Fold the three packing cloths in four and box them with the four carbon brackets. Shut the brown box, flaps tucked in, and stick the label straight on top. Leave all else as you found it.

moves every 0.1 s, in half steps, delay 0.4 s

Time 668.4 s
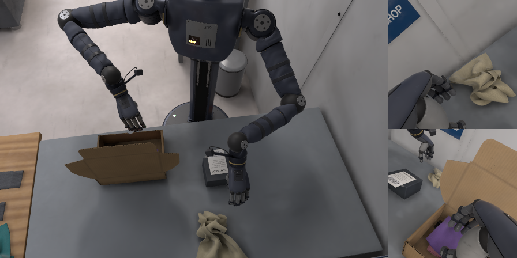C561 R452751398528595491532482407036t515522624i521572625m504572625r487573622l472575609e379698486 L541763325497599485490514598046t515484624i521422625m504422625r488422621l472420609e605727407

L451534476
L452534483
L457532488
L460528491
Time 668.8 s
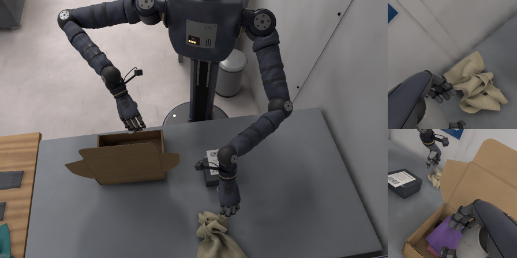C561 R452751398528595491532482407036t515522624i521572625m504572625r487573622l472575609e379698486 L533769317500600494490506599046t515484624i521422625m504422625r488422621l472420609e591726401

L469522496
L479514497
L489508499500500500500
hold
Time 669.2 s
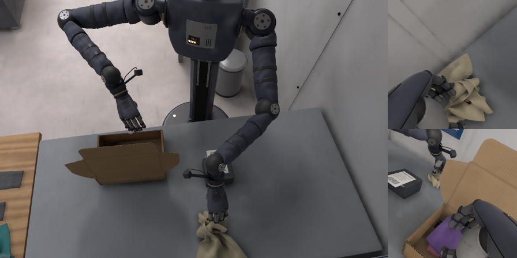C561 R452751398528595491532482407036t515522624i521572625m504572625r487573622l472575609e379698486 L523777313501600495490505599046t515484624i521422625m504422625r488422621l472420609e578727399

hold
hold
L499504502t500495500i500505500m500505500r500505500l500504500
L496508503
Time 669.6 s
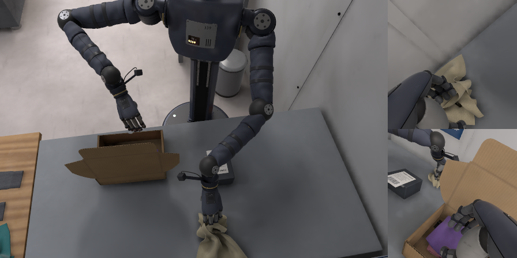C561 R452751398529595491532482407036t515522624i521572625m504572625r487573622l472575609e379698486 L519779313501600495490505599046t515484624i521422625m504422625r488422621l472420609e572727399

L492512503503498499500t500495500i500505500m500505500r500505500l501504500
L489516504504498500500t500496500i500505500m500505500r500505500l501504500
L487520505504498502500t500496500l500504500
L486524506504498502500i500501500m500501500
L486524506504496500500t500490498i500505499m500503499l500502500
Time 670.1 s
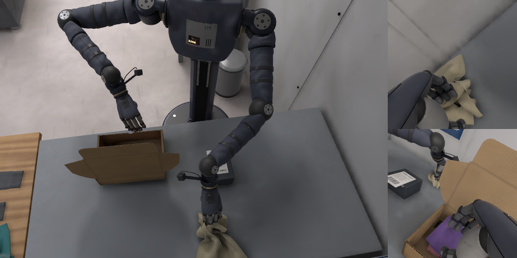C561 R452751398529595491532482407036t515522624i521572625m504572625r487573622l472575609e379698486 L519780313501600495490505599040t515480624i521426625m504426626r488425621l472423609e572728399

L488524505504496500500t500499500i500501500m500501500
L492526503t500494499i500504500m500503500r500506500l500506500
L496528503t500504501i500498501m500499500r500501500l500500499
L497526501r500499500l500499500
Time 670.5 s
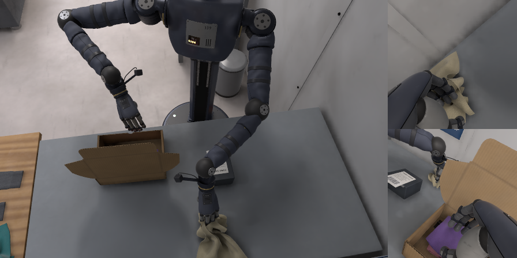C561 R452751398529595491532482407036t515522624i521572625m504572625r487573622l472575609e379698486 L516784314500600498489502599031t515476624i521431625m504431626r488430621l472428609e568728400

L500522500i500498500
L500516500
L499512502
L500506500
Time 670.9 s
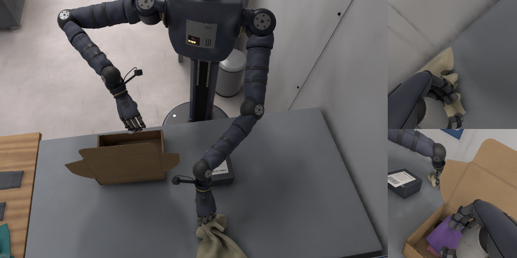C561 R452751398529595491532482407036t515522624i521572625m504572625r487573622l472575609e379698486 L514790315500600500487500599023t515471624i521433625m504433625r488434621l472432609e564729400

hold
hold
Lm500500501
hold
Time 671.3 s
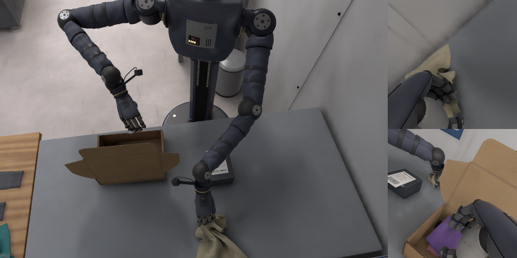C561 R452751398529595491532482407036t515522624i521572625m504572625r487573622l472575609e379698486 L514794315500600500487500599029t515475624i521431625m504431625r488431621l472429609e562730401

L500502500
L500504500
L500504500
L502504501
Lm500499500
L502504501
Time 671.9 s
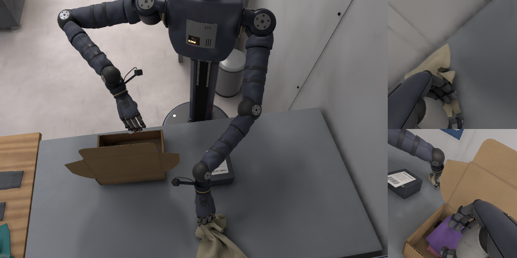C561 R452751398529595491532482407036t515522624i521572625m504572625r487573622l472575609e379698486 L514794315500600500487500599029t515475624i521431625m504431626r488431621l472429609e562730401

hold
L500504500
hold
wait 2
L502504501497500501500
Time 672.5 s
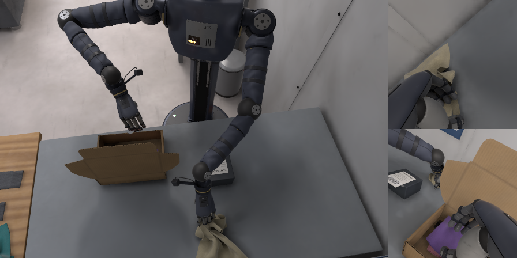C561 R452751398529595491532482407036t515522624i521572625m504572625r487573622l472575609e379698486 L514795315500600499487501599029t515475624i521431625m504431625r488431621l472429609e562730401

L502506501496500500500
L502506501496500500500
hold
hold
L500504500t500496500i500504500m500503500r500504500l500504500
